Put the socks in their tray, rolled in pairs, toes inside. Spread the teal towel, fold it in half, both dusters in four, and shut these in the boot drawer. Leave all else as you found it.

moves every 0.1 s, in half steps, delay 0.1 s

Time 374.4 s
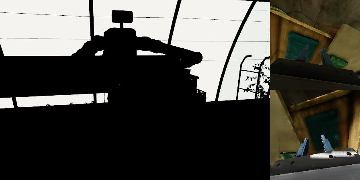C513 R486606618501600495481505598041e359549619 L551605630500600493540494409042e646528714

R549484446504502501500 L552478434501482504500e497488485
R551490448 L551482432501480504500
R550494450502502500500 L549484431501478504500
R548494451504502501500e561494483 L545486430499478504500
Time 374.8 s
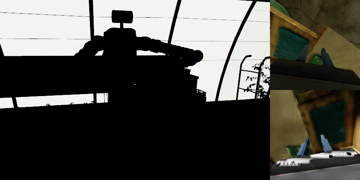C513 R499603604500600498482502598039e374548613 L564600614497600494555497416042e646525712

R546496453504502499500e559494485 L543488430499478504500
R546498453504502499500 L542488432499476504500
R546500453504502499500 L540490431499476504500
R546498453504502501500 L539488427499476504500
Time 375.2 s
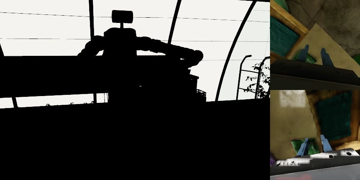C513 R509603594500600502484498599039e385546610 L574598599494600494568499427042e644525707

R545500455504502501500 L539490427499476504500e477504456
R544502459 L537490428497476503500e476504453
R544504461502502498500 L535490428497476503500e474508453
R544506461504502499500 L533492428499476504500e469512448
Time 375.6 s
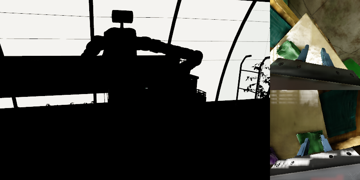C513 R518604585499600505485495599039e394546609 L582597585492599492578501438042e642525702

R542508460504502501500 L529492427499476504500e465512445
R539510462504502501500 L527494428499478504500e463512444
R539514464504504501500 L525494428499478504500e460512442
R536514467 L520494431498478502500e458512441
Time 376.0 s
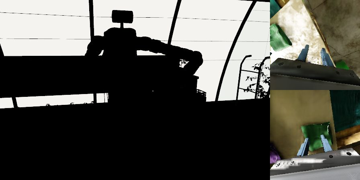C513 R528607575499600509486490599039e409546608 L590597567490599491589505454042e635526691

R523508481 L510494457498486502500e467512456
R507500495500500498500 L501494486e480508473
hold
R497494503
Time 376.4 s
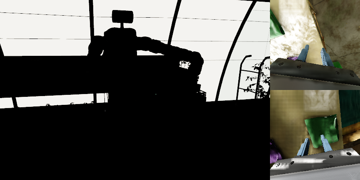C513 R533609572499599511487489599039e413546608 L592596559489599489592506462042e633526687

hold
hold
R500516498502498500500
R501534496504496501500
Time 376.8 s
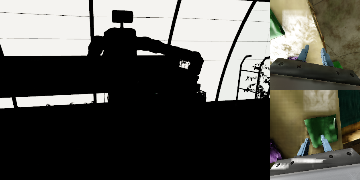C513 R533609572499599511487489599039e414546609 L592596559489599489592506462042e632526687

R501538496504496501500
R498532498502496500500
R498526502
R498522502
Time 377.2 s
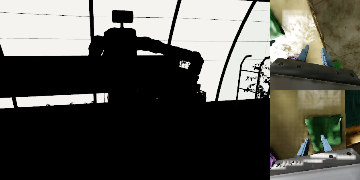C513 R533617570498599513484487598039e416549610 L592596559489599489592506462042e633526687

R498518502500500500500
R498516502
R500510502
R500508502
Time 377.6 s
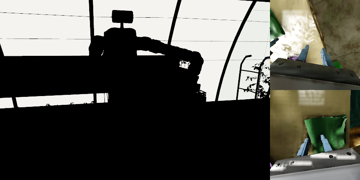C513 R533621570498599513484486598039e417551611 L592596559489599489592506462042e633526687

hold
hold
hold
R497502503500500500495
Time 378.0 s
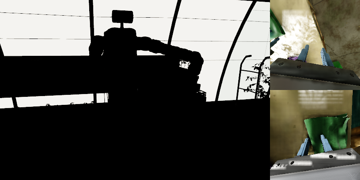C513 R533622570498599513484487598039e417551611 L592596559489599489592506462042e632526687

R496502507498500500490
R496502509500500500500
R496502509504500501488
R495502511506500501500
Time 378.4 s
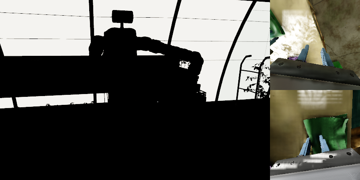C513 R533622571498599513484487598024e417552611 L592596559489599489592506462042e632526687

R495500511506500501495
R495502511508500502500
R498500510508500502496
R498502510508498502500e526500504
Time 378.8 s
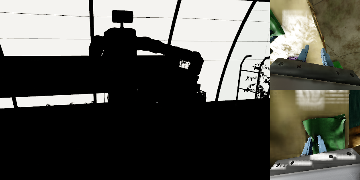C513 R533622572497599517485483597015e418552612 L592596559489599489592506462042e632526687

R498502510506498501492
R497502514504500501492
R495502513
hold
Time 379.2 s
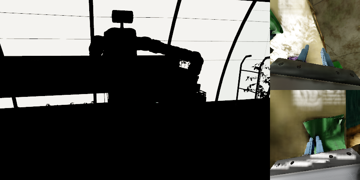C513 R533622574496598519484480597009e418552611 L592596559489599489592506462042e632526687

hold
hold
R497490505
R496478507496500499500
R496470509
